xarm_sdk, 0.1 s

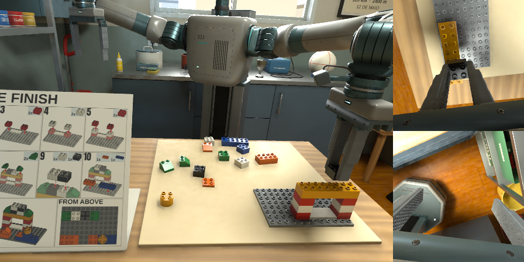R 484 -359 271, 0 0 -100, 0 -100 0, 128. L 647 525 129, 0 0 -100, -86 -52 0, 30. Base. Camera 1198 438 399, -83 -39 -39, -44 90 5
right.set_servo_cartesian([484.0, -358.8, 271.1, 180.0, 0.1, 0.0])
right.set_gripper_position(850)
left.set_servo_cartesian([646.6, 524.7, 128.8, 179.8, 0.1, -58.8])
left.set_gripper_position(201)
base.move(0.0, 0.0, 0.0)

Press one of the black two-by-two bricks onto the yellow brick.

right.set_servo_cartesian([483.7, -358.6, 271.2, 180.0, 0.1, 0.0])
left.set_servo_cartesian([656.2, 528.8, 118.6, 180.1, -0.2, -59.8])
left.set_gripper_position(121)
